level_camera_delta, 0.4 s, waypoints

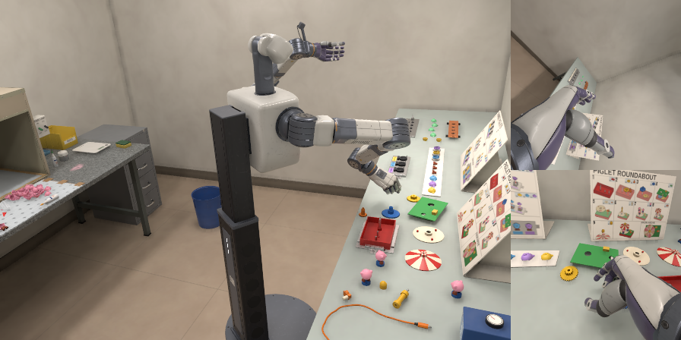R 530 913 1686, 37 86 35, 69 0 -73, 24, tips 15 20 124, 15 73 125, 6 43 74, -10 40 66, -21 39 60. L 357 329 1958, 99 -3 -13, -14 -36 -92, 96, tips 15 12 123, 21 -106 124, 4 -106 125, -13 -107 122, -28 -104 102. Base. Camera 990, -3 42 91, 100 8 0

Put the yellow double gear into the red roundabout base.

R577489505492437505499t500500500i500500500m500500499r500500499l500500499 L501500499 B500500500
